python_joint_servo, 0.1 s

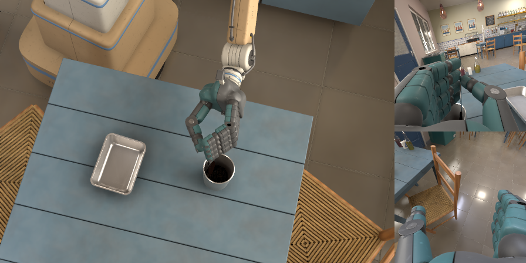R joints 14 28 93 57 -60 55, 636 -260 969, 65 47 -60, 59 -80 1, 156, tips 0 -96 181, 43 93 184, 14 93 184, -14 93 184, -43 93 184. L joints -16 45 69 27 35 100, 472 656 948, 99 14 5, 15 -97 -19, 0, tips 0 13 179, 43 -9 183, 14 -9 183, -14 -9 183, -43 -9 183. Torso joints 618. Camera 974 802 2499, -32 -11 -94, -46 89 5
right.servo_j([0.246, 0.492, 1.627, 0.990, -1.048, 0.968])
right.gripper.move(0.156)
right.move_thumb(0.000, -0.096, 0.181)
right.move_index(0.043, 0.093, 0.184)
right.move_middle(0.014, 0.093, 0.184)
right.move_ring(-0.014, 0.093, 0.184)
right.move_little(-0.043, 0.093, 0.184)
left.servo_j([-0.272, 0.783, 1.198, 0.477, 0.606, 1.749])
left.gripper.move(0.000)
left.move_thumb(0.000, 0.013, 0.179)
left.move_index(0.043, -0.009, 0.183)
left.move_middle(0.014, -0.009, 0.183)
left.move_ring(-0.014, -0.009, 0.183)
left.move_little(-0.043, -0.009, 0.183)
torso.move(0.618)

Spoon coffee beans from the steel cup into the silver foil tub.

right.servo_j([0.246, 0.493, 1.627, 0.992, -1.048, 0.967])
left.servo_j([-0.208, 0.736, 1.053, 0.367, 0.680, 1.851])
left.move_thumb(0.000, -0.006, 0.171)
left.move_index(0.043, -0.001, 0.179)
left.move_middle(0.014, 0.001, 0.179)
left.move_ring(-0.014, 0.001, 0.179)
left.move_little(-0.043, 0.001, 0.179)
